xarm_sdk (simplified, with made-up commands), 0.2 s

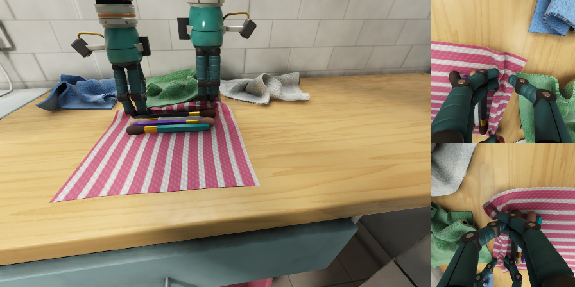R 561 -71 925, 6 -1 -100, -100 7 -6, 0, tips 0 -2 144, 12 -2 146, -12 -1 145. L 587 71 897, -1 0 -100, 100 -6 -1, 16, tips 0 18 145, 12 -15 147, -12 -15 147. Base. Head -11 35. Camera 194 -17 1059, 80 -16 -57, -19 -98 0
right.set_servo_cartesian([560.5, -71.4, 925.3, -176.4, -0.1, -94.0])
right.set_gripper_position(0)
right.move_thumb(0.0, -1.9, 143.6)
right.move_index(11.5, -1.8, 145.8)
right.move_middle(-11.5, -0.9, 145.5)
left.set_servo_cartesian([587.3, 71.5, 897.3, -179.5, 0.1, 86.4])
left.set_gripper_position(108)
left.move_thumb(0.0, 17.8, 145.4)
left.move_index(11.5, -15.4, 146.6)
left.move_middle(-11.5, -15.4, 146.7)
base.move(0.0, 0.0, 0.0)
head.move(-11.0, 34.9)

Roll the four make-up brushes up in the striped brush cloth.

right.set_servo_cartesian([560.8, -71.4, 925.5, -176.4, -0.1, -94.0])
right.move_thumb(0.0, 10.4, 136.6)
right.move_index(11.5, -12.5, 139.8)
right.move_middle(-11.5, -10.9, 139.7)
left.set_servo_cartesian([584.2, 72.1, 895.3, -179.1, 0.1, 86.5])
left.set_gripper_position(0)
left.move_thumb(0.0, -1.2, 137.4)
left.move_index(11.5, -0.4, 140.6)
left.move_middle(-11.5, -0.4, 140.7)
base.move(-0.1, -0.2, 0.0)
